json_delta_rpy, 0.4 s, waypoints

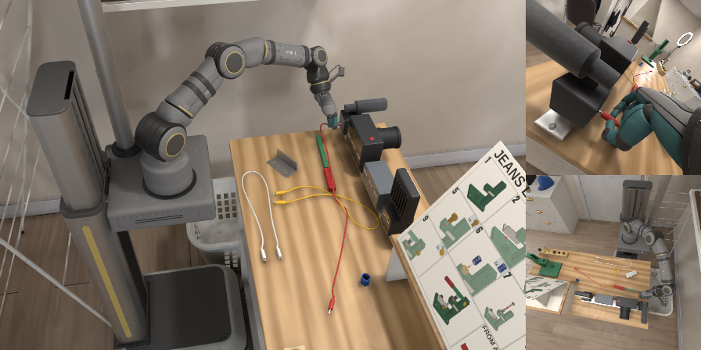R 568 155 54, 21 -1 -98, -4 -100 0, 0, tips 15 29 90, 16 46 91, 5 38 52. Base. Camera 159 -993 1030, 11 70 -70, 99 -16 0

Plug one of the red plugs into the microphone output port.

{"arm": {"position": {"x": 7.0, "y": -1.0, "z": -0.4}, "rotation": {"roll": 0.4, "pitch": -0.1, "yaw": -0.5}, "thumb": {"thumb_x": 4.0, "thumb_y": 21.9, "thumb_z": -14.0}, "index": {"index_x": 5.0, "index_y": -20.0, "index_z": -18.0}, "middle": {"middle_x": 0.0, "middle_y": 0.0, "middle_z": 0.1}}, "base": {"forward": 0.1, "left": 0.1, "turn_left": 0.0}}
